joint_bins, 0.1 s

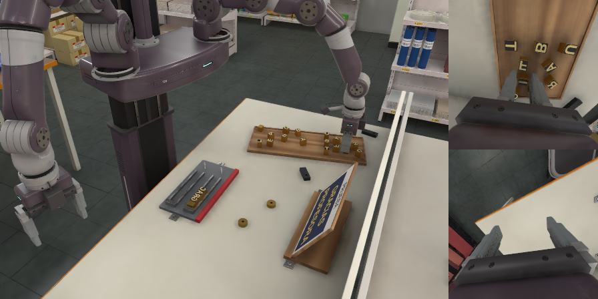R joints 55 40 22 93 0 26 -55, 294 -521 173, -1 1 -100, 0 100 1, 94. L joints 20 77 9 64 0 31 3, 513 357 35, -1 0 -100, -39 92 0, 29. Torso joints 887. Base. Camera 945 -686 751, -57 59 -57, 73 69 -2

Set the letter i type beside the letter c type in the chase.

128 128 128 128 128 128 128 255 128 129 128 127 128 128 128 78 128 128 128 128
